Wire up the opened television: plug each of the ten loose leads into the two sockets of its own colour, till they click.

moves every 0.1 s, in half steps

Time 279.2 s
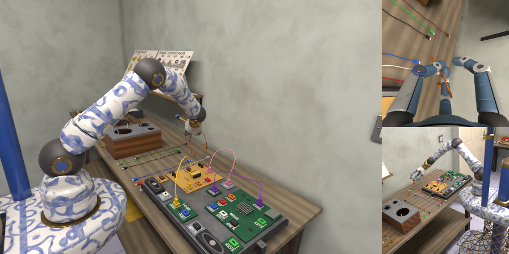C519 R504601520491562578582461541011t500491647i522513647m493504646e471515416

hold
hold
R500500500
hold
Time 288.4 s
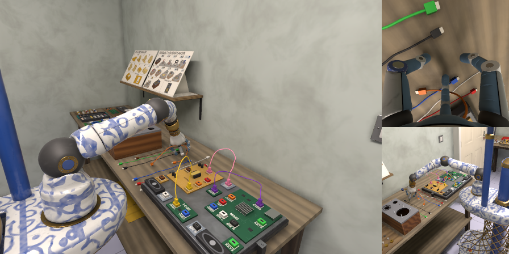C519 R491640535526594523593483467059t500459646i535520647m473516647e471551445

hold
R496484494
R493470491499500502500
R490462488495500507500
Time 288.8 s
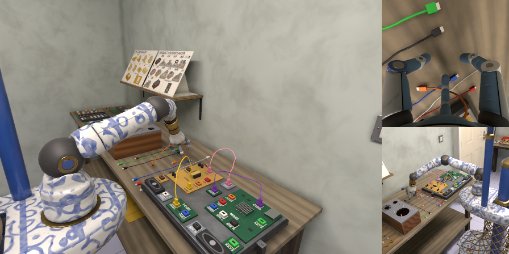C519 R490637534525594523593483467059t500459646i535520647m473516647e471549443

R490462486490500509500
R491464484490500511500
R488464485489500513500
R489466483486500514500
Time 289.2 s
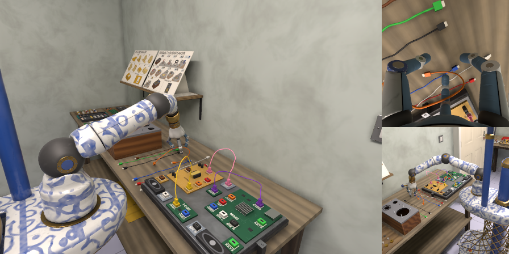C519 R487629531518597516594488468059t500459646i535520647m473516647e472546442

R487468483486500514500
R487468478488500515500
R487468478488500515500
R487472476486500514500
